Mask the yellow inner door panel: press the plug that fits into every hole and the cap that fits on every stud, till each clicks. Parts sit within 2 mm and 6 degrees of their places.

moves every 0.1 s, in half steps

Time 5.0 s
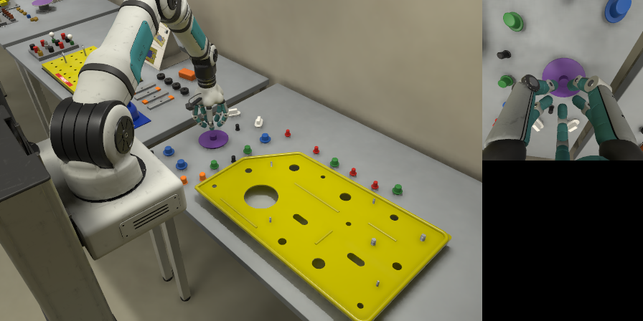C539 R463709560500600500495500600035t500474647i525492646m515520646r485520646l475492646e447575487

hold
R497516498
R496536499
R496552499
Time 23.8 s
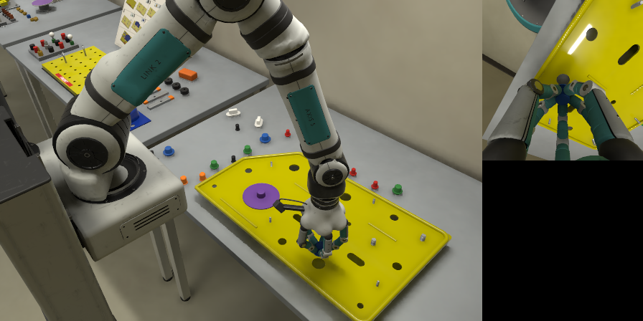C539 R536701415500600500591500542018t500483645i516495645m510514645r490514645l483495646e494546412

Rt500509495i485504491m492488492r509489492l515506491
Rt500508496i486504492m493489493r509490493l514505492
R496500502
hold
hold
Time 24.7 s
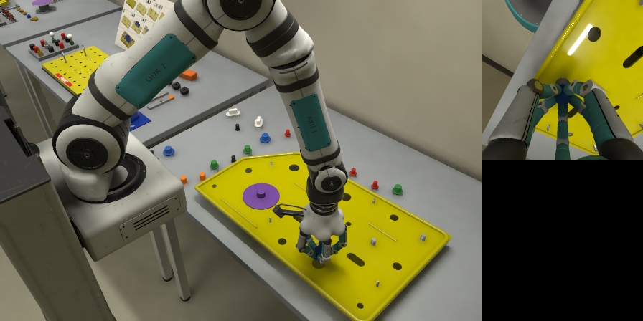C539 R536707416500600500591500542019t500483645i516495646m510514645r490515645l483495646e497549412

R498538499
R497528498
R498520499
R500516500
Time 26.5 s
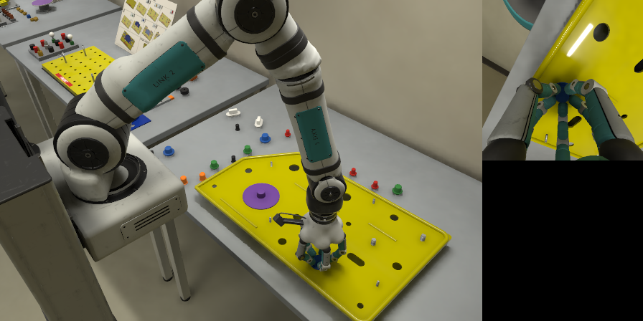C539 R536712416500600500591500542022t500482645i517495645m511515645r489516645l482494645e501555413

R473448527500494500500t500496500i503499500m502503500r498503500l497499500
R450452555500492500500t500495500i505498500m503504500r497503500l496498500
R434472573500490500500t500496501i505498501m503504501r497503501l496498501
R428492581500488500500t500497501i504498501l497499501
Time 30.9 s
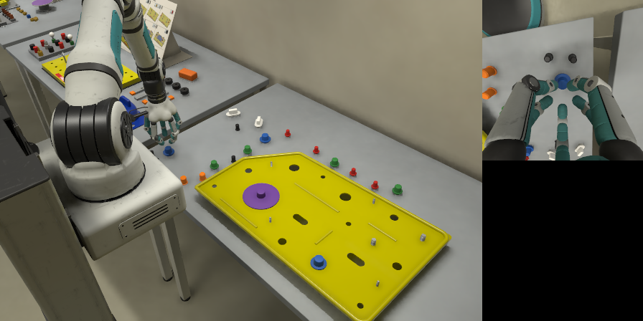C539 R425713544500600500536500593035t500474647i524492646m515521646r485521646l475492646e427566485

R500558497t500502500i499500500r501499500l501500500
R500546497t500505500i496501500m497497500r503497500l504501500
R500528497t500505500m495494500
R501510498t500505500i496502500m498497500r503497500l505502500
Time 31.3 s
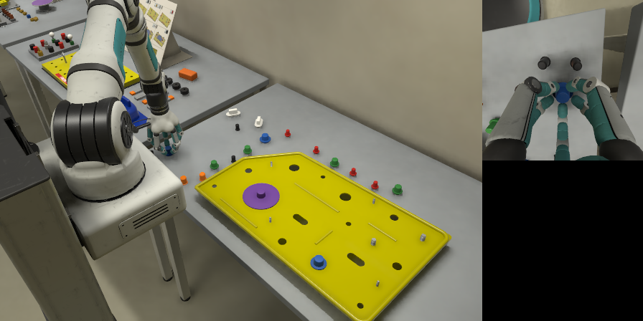C539 R425723544500600500536500593029t500478647i522493646m513518646r487519646l478493647e427574489

Rt500505500i496502500m498496500r502496500l505502500
R500498497i496501500m498497500r502496500l505502500
Rt500501500i499500500m500499500r500499500l501500500
R500496497t500505496i493502496m495493495r504495496l508502495
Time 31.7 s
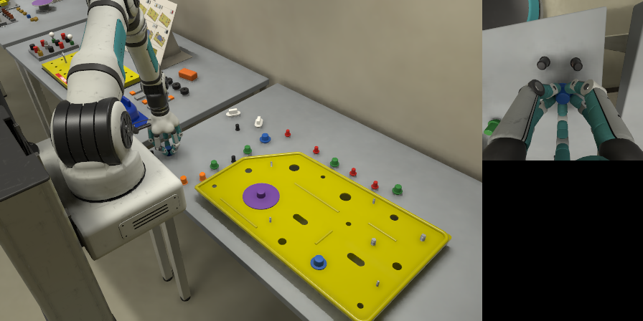C539 R425723544500600500536500593023t500481647i518494647m512517647r488516647l481494647e427575489

R500478497
R500454497t500507497i492503496m495493496r505493496l508503496
R506426495t500508498i492503497m495493497r505493497l508503497
R517408490t500508497i491503496m494492496r506492496l509503496
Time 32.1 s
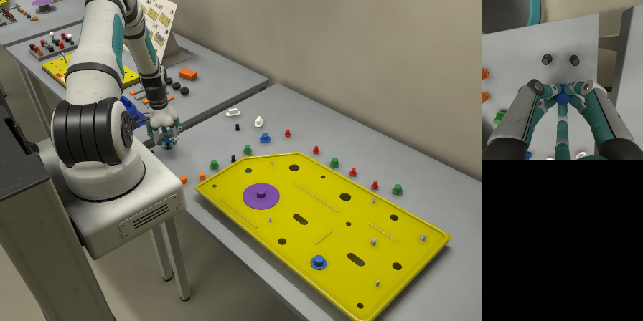C539 R425717544500600500536500593020t500483646i517495646m511515646r489515645l483494646e427567486

R546416482t500509496i489503495m494490495r507491495l511504495
R574438470500502500500t500509495i488503494m493489494r508490494l512504494
R593466465t500510495i487503493m492488493r508489493l513504493
R599484464t500511494i486504492m491488492r509488492l514505492
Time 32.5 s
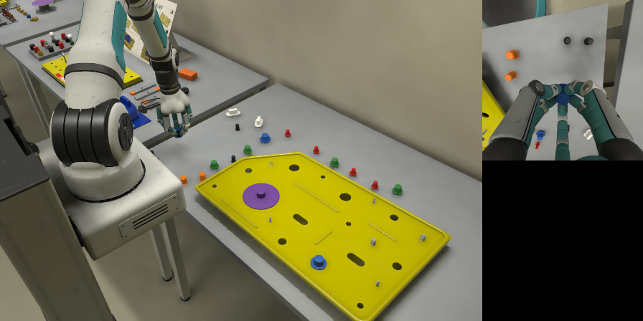C539 R440701539500600501537499593019t500483647i517495646m510515646r489514646l484495646e435555478

R602496463498502499500t500512493i485504491m491487491r510487491l515505491
R603498462t500513493i484505491m490486491r510486491l516505491
R601500460500502500500t500512493i485504491m491486491r510487491l515505491
R601498460500504500500
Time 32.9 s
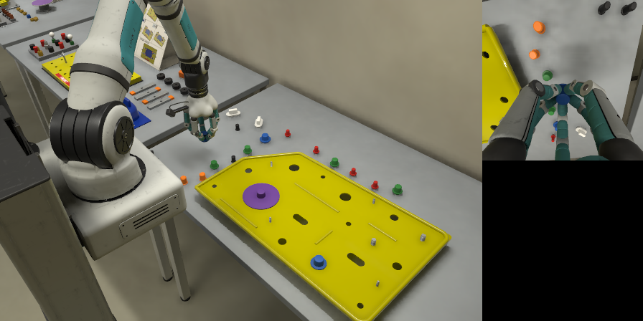C539 R462701531500600500538500592019t500483646i516495646m510515646r489514646l484495646e448554475

R601498460
R601498460
R601498460500502497500i484504490m490486490r510486490l516505490
R601498460
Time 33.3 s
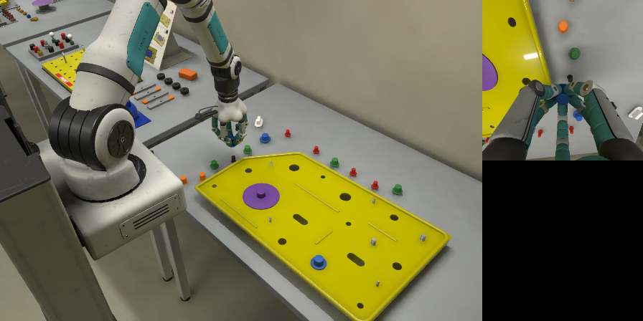C539 R482701524500600500540500592019t500483646i516495646m510515646r489514646l484495646e460554470

R601498460500502500500
R601498460500504500500t500513493i483505490m490485490r511485490l517506490
R601500460
R600498462t500514492r511485489
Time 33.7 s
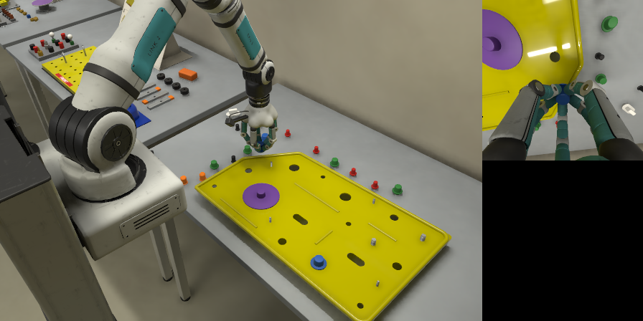C539 R507701515499600500542500591018t500483646i516495646m510514646r489514646l484495646e472556465

R597498462
R591498465501502498500
R573498472
R551498481
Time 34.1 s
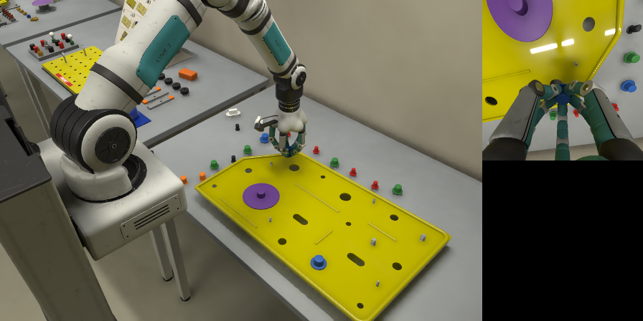C539 R526701508500600501542500591018t500483646i516495646m510514646r489514646l484495646e481559460

R526498489
hold
hold
hold
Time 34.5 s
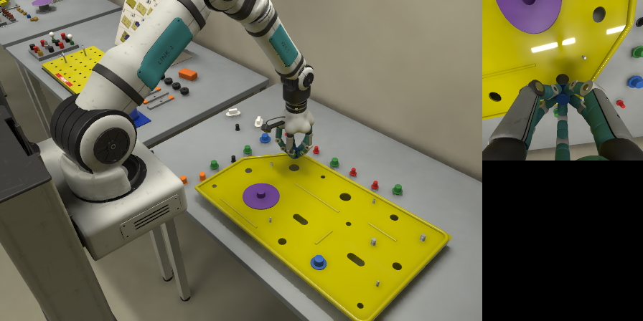C539 R530701507500600500542500591018t500483646i516495646m510514646r489514646l484495646e483560460

R500498497
R500502497
R500520497
R500538497
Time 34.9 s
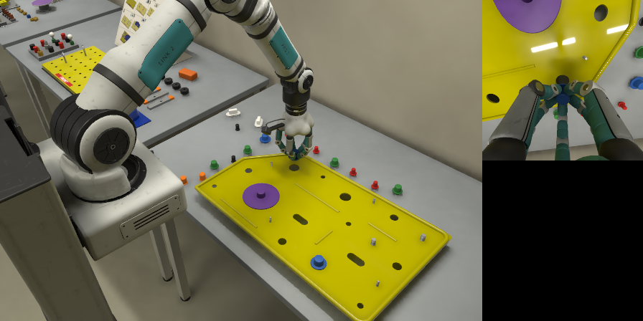C539 R530704507500600500542500591018t500483646i516495646m510514646r489514646l484495646e483561460

R500544497
R500538497
R498528496500500500500
R498520496
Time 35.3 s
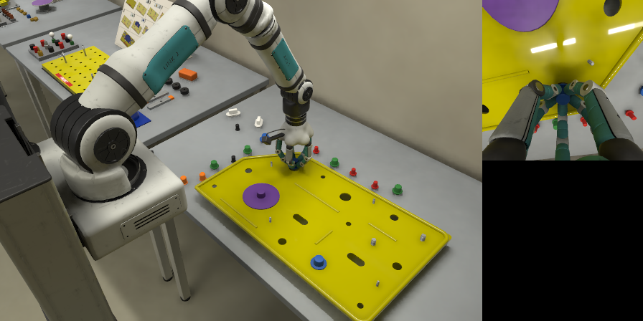C539 R530712507500600500542500591018t500483646i516495646m510514646r489514646l484495646e486568462

R500516497
R500516497
R500518497
R500520497
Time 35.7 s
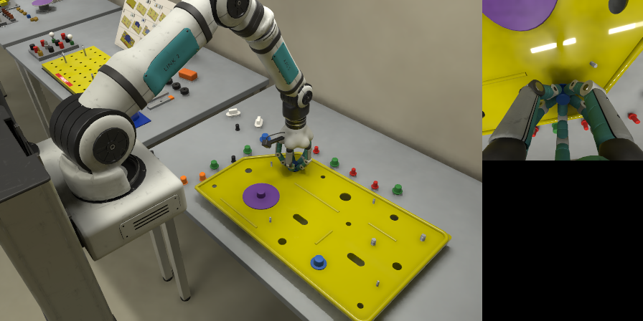C539 R530714506500600500542500591018t500484646i516495646m510514646r490514646l484495646e487570463

Ri482506489m489484489l519506489
R498520499t500515492i481506488m488483488r512484488l520506488
Rt500516491i480506487m487482487r513483487l521507487
Rl521507486
R500518497t500512494i484505491m490486491r510487491l516505491
R500510497t500504498i494502497m496495497r504495497l506502497
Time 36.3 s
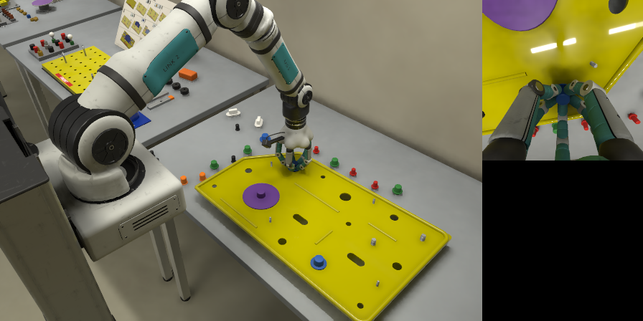C539 R530714506500600500542500591018t500483646i516495646m510514646r490514646l484495646e487570463

R500500497t500499500i501500500m500501500r500501500l499500500
R498496499
R498492499i499500500r500499500
R500478497i499500500r500500499
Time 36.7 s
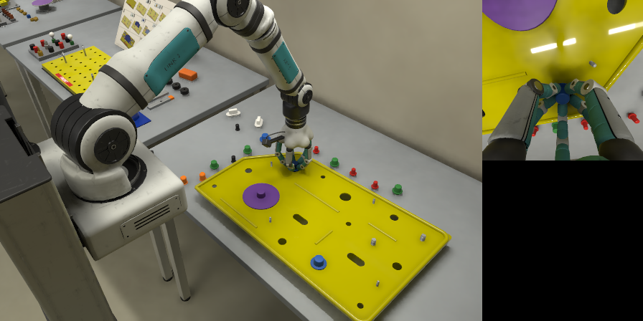C539 R530714507500600500542500591022t500481647i518494646m511516646r488515646l482494646e486569463

R498462503t500499499i501500499m501501499r499501499l499500499
R485452527t500494499i506498499m504504500r497505500l495498500
R474452555t500493500i507498500m504505501l494498501
R467470578r497504501l495498501
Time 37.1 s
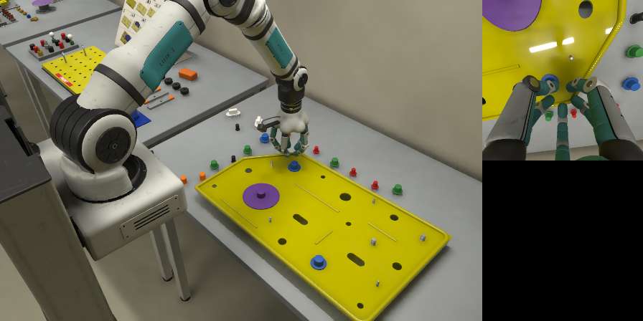C539 R526704515500600500542500591032t500476646i523493646m514519646r486519646l478493646e482565464

R462490589t500498501i503499501
R459502592m501501500
R461504590m501501500l499500500
R461506590
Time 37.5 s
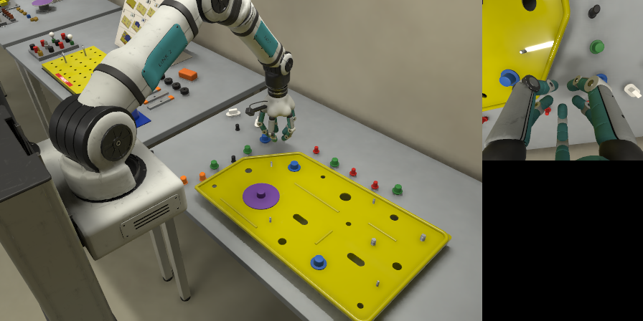C539 R517705536500600500542500591035t500474647i524492646m515521646r485520646l476492647e476571473

R461508590
R463512584r500501500
R468514573
R476512552
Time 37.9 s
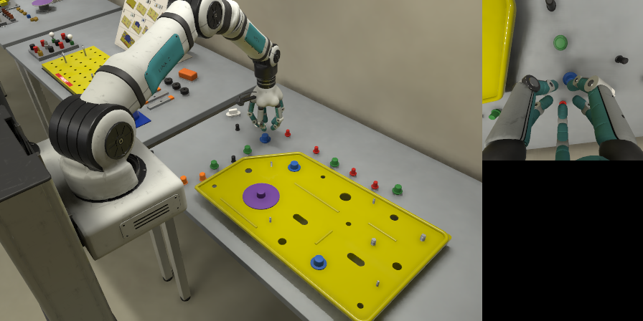C539 R510708554500600499542500591035t500474647i525492646m515521646r485521646l476492647e471583481

R486506532
R493502512
R499498502
hold
hold
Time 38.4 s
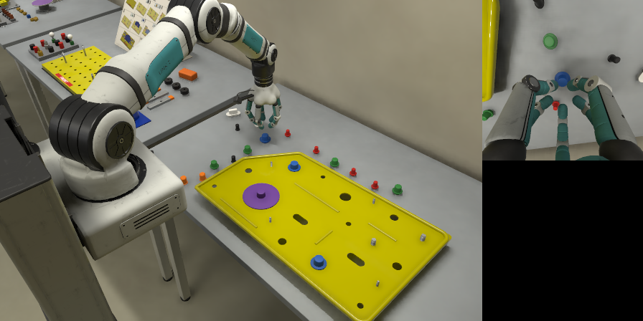C539 R509709557500600500542500591035t500474647i525492646m515521646r485521646l476492647e470587483

R500516497
R500536497
R501552496
R501556498t500502500i499500500m499499500r500499500l502500500
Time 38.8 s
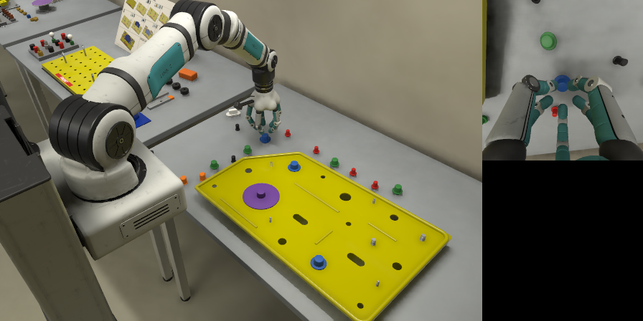C539 R509716557500600500542500591035t500474647i525492646m515521646r485521646l476492647e470593484

R500546497t500505500i496501500m497496500r502496500l505501500
R498528496t500505500i493502500r504494500
R500512497t500505500i496501500m497496500r503497500l505502500
Rt500505500i496502500m497496500r503496500l505502500
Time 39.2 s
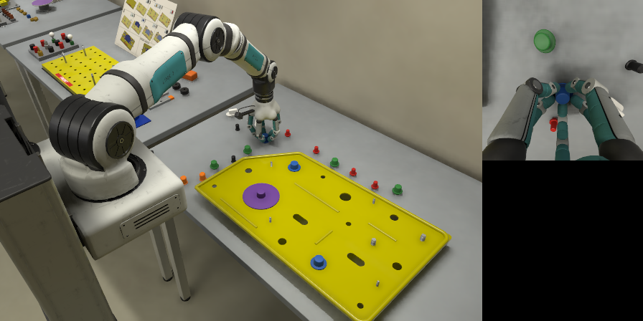C539 R509724557500600500542500591025t500480647i520493646m513517647r488517646l480493647e471599484

Ri496501500m497496500r503497500
Rt500505497i493503496m495494496r504494496l508503495
R500494497
R500478497i494502496
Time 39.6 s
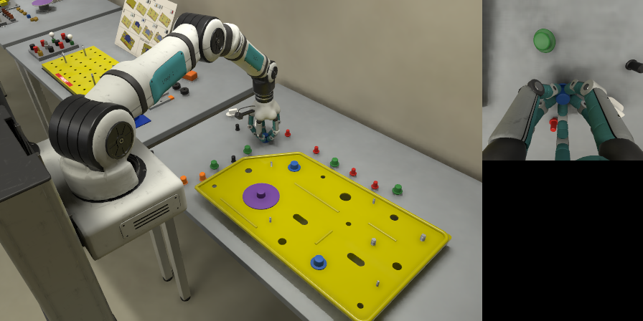C539 R509723557500600500542500591021t500482646i517495646m511515646r489515646l483494646e471599484

R501454496t500505497i493502496m497495496r504494496
R503424490500502500500i492502496m496494496r505493496l506502497
R510406480500504500500t500506497i491503496m495493496l508503497
R526414455500506500500t500507497i490503495m495492496r506492495l509503496
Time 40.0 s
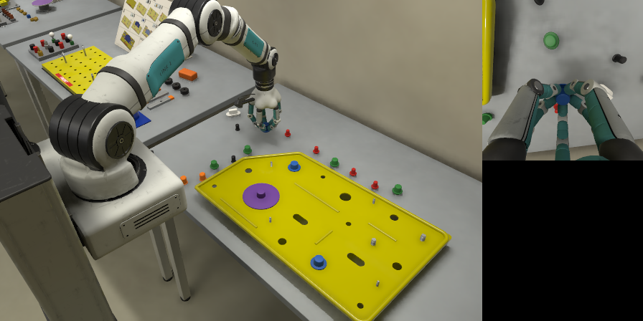C539 R509712556500600500543499590020t500482646i517494645m511515645r489515645l483494645e470586482

R542438429499508502500t500508496i489504494m494491495r507491494l510503495
R555466416499510502500i488504494m493490494r508490494l511504494
R558486408500510500500t500509495i487504492m492489493r508489493l512504493
R557496406498510499500t500510494i486505491m492488492r509488492l513504492
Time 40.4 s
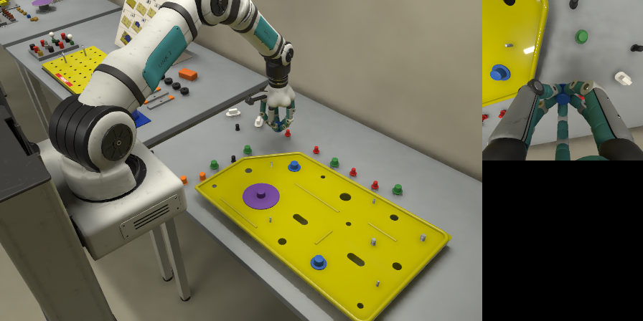C539 R521701538500600501550499587019t500483646i517494645m511515645r490514645l484495646e476572473

R557498406498510499500t500511494i485505491m491488492r509487492l514504492
R559498407500510500500t500512493i484505490m491487491r510486490l515505491
R560498405500512500500i483506489m490486490r510485489l516505490
R559498404499512502500t500513493i482506489m489485490r511484489l517505490
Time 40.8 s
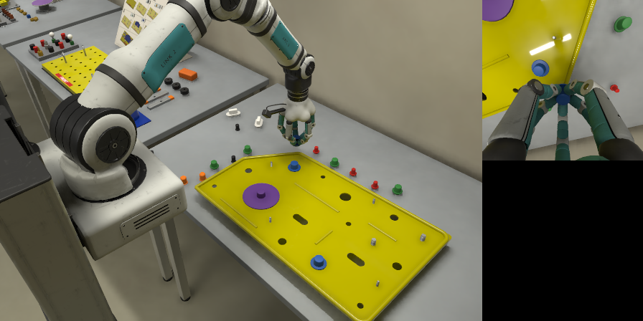C539 R532701521500600501556499583019t500483645i517494645m511515645r490514645l484495645e484567464

R559498407500510500500t500514492i481507488m489484489r512484488l518506489
R559500407498510499500
R557500406498510499500
R559498407500510500500i480507487r512483487l519506488
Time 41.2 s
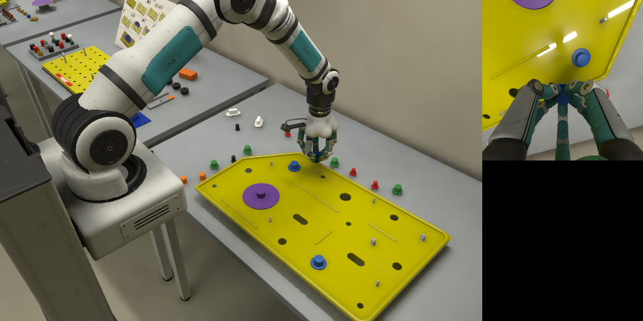C539 R547701498500600500563500578019t500483645i517495645m511514645r490514645l484495645e491564454

R559498407500510500500
R556500407498510499500
R551500414498508499500
R540498433
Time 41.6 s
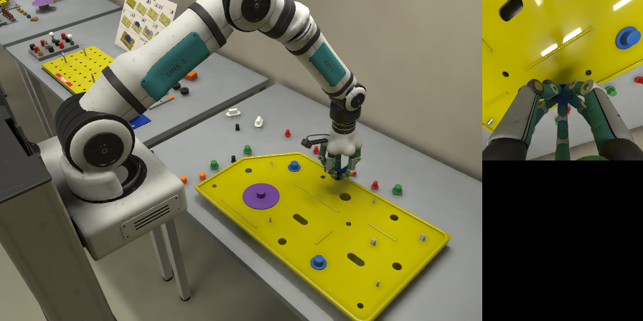C539 R559701479500600500568500573018t500483645i517495645m511514645r490514645l484495645e498564444

R529498454500502500500
R515498476
R503498492
hold
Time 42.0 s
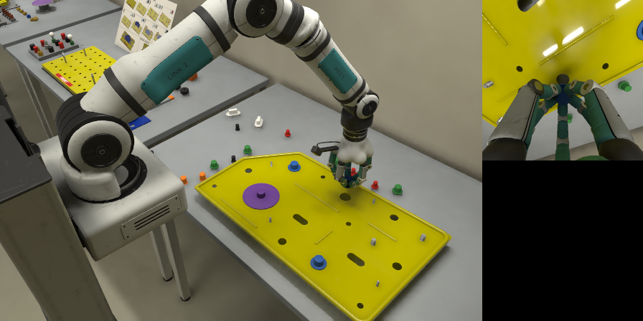C539 R563701473500600500569500573018t500483645i517495645m511514645r490514645l484495645e500565441

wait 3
R498498499l518505489
hold
hold
R498520499
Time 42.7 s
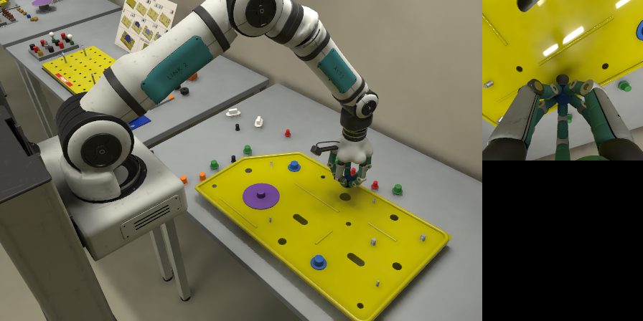C539 R563701473500600500569500573018t500483645i517495645m511514645r490514645l484494645e499565441

R498540499
R498546499
R498538499
R498528499
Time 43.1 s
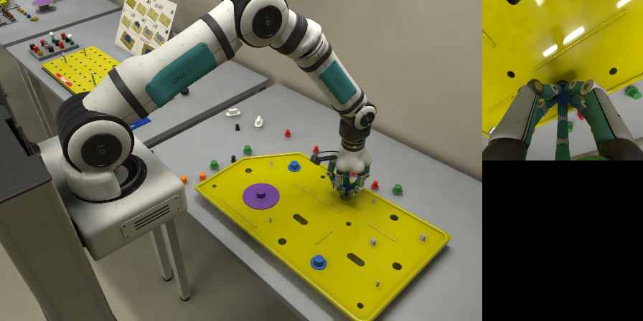C539 R563710473500600500569500572018t500483645i517495645m511514645r490514645l484494645e502571442

R498520499
R497516498
R500516497
R498520499
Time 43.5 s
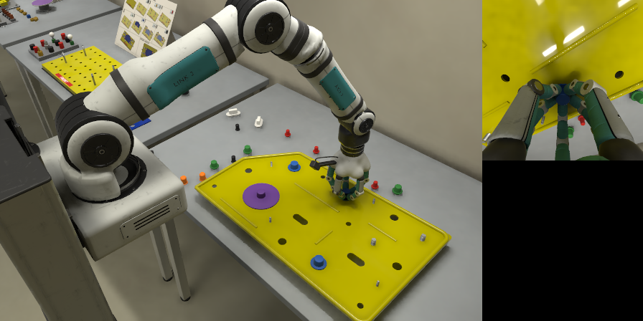C539 R563714473500600500569500572018t500483645i516494645m510514645r490514645l484494645e503574443

R498520499
Rm488483487l520507487
R498518499
hold
hold
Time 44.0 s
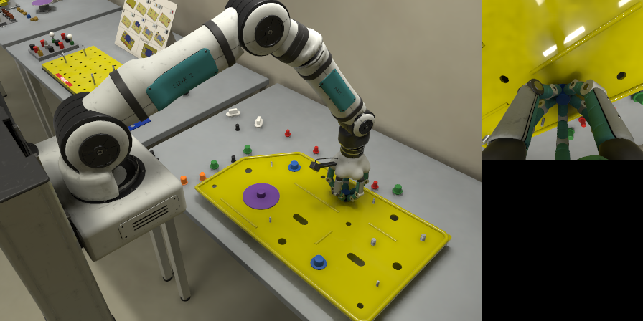C539 R563715473500600500569500572018t500483645i516494645m510514645r490514645l484494645e504575443

R498510499t500507496i490504494m494491494r506491494l510504494
R497500500t500501500i499500500m500499500r500499500l501500500
R497498500t500499500i501500500m500501500r500501500l499500500
R498492499m500501500r500501500
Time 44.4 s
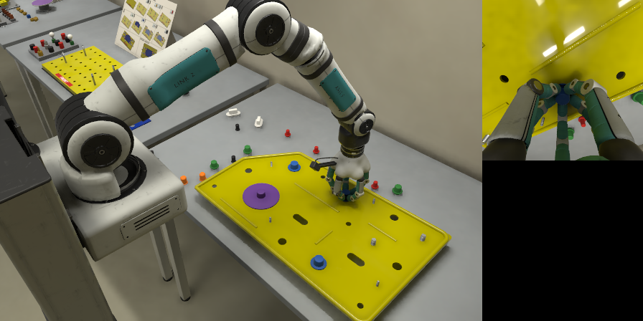C539 R563715473500600500569500572021t500482646i517494645m511515645r489515645l483494646e503574443

R498476499t500500499i501500499m500501499l500500499
R498458506t500500499m501501499r500501499l500500499
R498450536500496500500t500498500i502499500r499501500l498500500
R499454569500490500500m502502501l497499501
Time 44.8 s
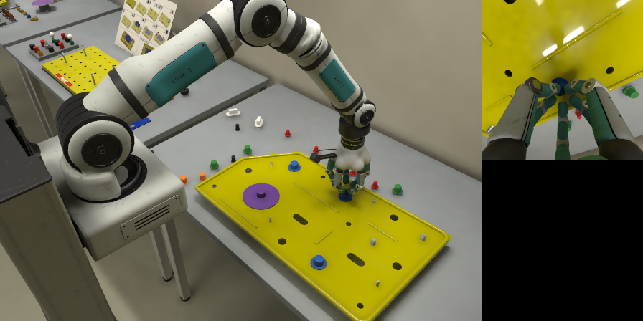C539 R563707476500600500568500573023t500480645i519494645m512516644r489516645l482494645e501570444

R500474594500488500500t500497501i503499501r498502501l496499501
R500494604500486500500t500497501m502502502r498503502
R499506609500484500500i502500501m501502501
R500510607500486500500i502500501
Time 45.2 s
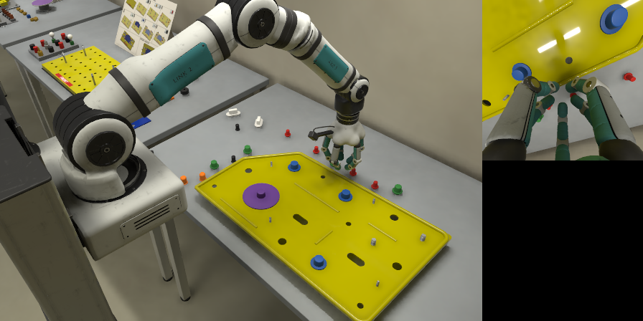C539 R563705495500600499561500579029t500477646i521493645m513518646r487518646l479493646e498577454

R499514599502488501500r499501500
R500516587503488500500l499500501
R500512564501492498500
R499508539501496498500
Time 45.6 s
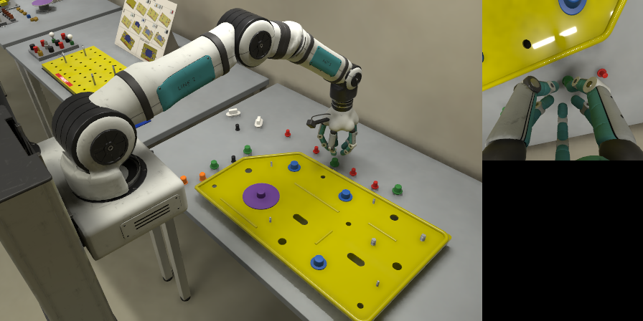C539 R563708518500600499553501585031t500477646i522493646m514519646r486519646l477492647e497592462

R500502517
hold
hold
hold
hold
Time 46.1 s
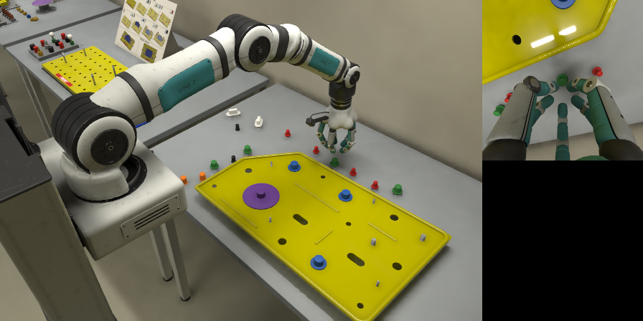C539 R563709520500600500553500585031t500477646i522493646m514519646r486519646l477492647e496594463

hold
R501498496
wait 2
R498498496
hold
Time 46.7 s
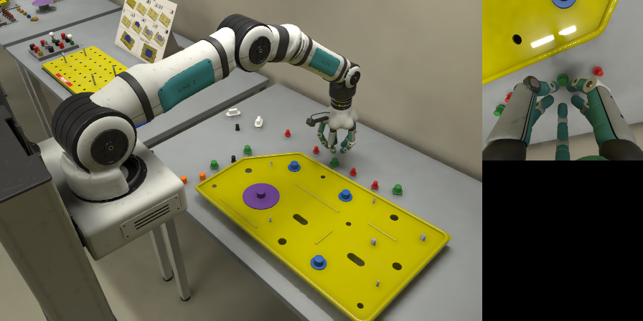C539 R564709520500600500553500585031t500477646i522493646m514519646r486519646l477492647e496594463

R500500497
R500516497
R500534497
R500550497
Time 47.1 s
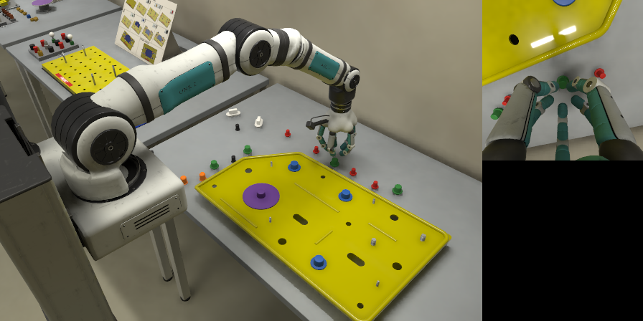C539 R564713520500600500553500585031t500477646i522493646m514519646r486519646l477492647e497597463

R500558497t500501500i499500500m500499500r501499500l502501499
R498548496t500505500i496501500m498497500r503496500l505502499
R498528496
R500510497t500505500i496501500m497497500r503496500l504501500
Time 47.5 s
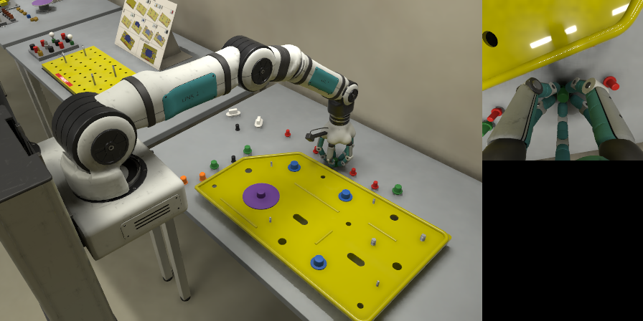C539 R563723520500600500553500585025t500480646i520493646m512517646r488517647l481494646e497606463

Rt500505500i496501500m497497500r503496500l504501500
Ri496501500m498497500r503496500l504501500
Rt500501500i499501500m500499500r501499500l501500500
R500496497t500506496i492503495m495492495r506492494l508503495
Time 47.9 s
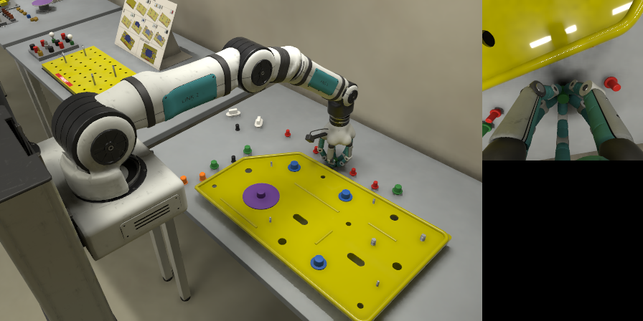C539 R564723520500600500553500585018t500484647i517494647m511515647r490514647l484495646e497607463

R500478497t500512493i484505490m490486490r511485489l516505490
R500456497t500514491i482506488m488484488r512484487l518506488
R500426490500502500500t500514491i481506487m488484487r513482486l518506488
R501408478500506500500t500514491m488483487l518506488
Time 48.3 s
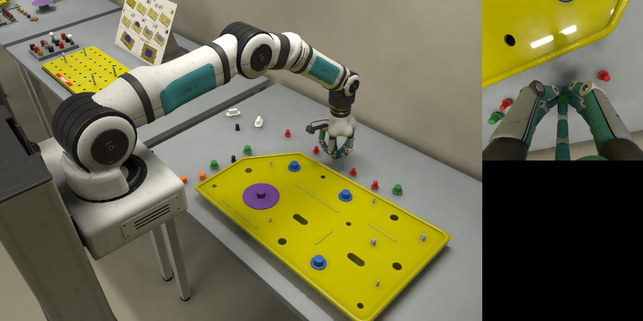C539 R564712519501600500554500584015t500485645i515495645m509513645r491513646l486495645e497598463

R508414452500510500500i481506488
R513438422499514502500r513482486
R517464403500516503500
R518484394502516501500
